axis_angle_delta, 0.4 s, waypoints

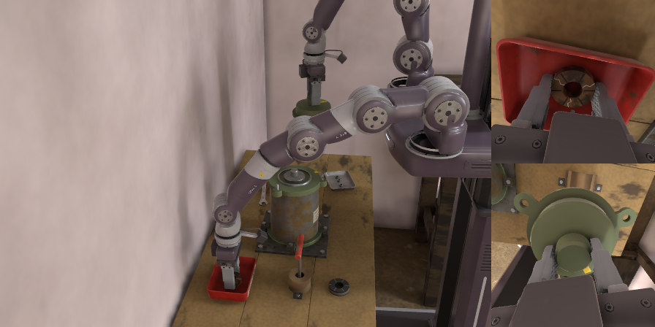R 347 -260 1074, -1 0 -100, 25 -97 0, 44. L 562 258 762, -1 1 -100, -6 -100 0, 52. Base. Camera 355 1351 1728, 12 -87 -48, -99 -11 -5

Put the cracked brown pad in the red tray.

right position: 0.0 0.0 0.5; rotation: 0.46 -0.89 -0.03 0.1; gripper: 3.3
left position: 0.0 0.1 -0.1; rotation: -0.64 -0.77 0.00 0.7; gripper: 6.6
base: 0.0 0.0 0.0
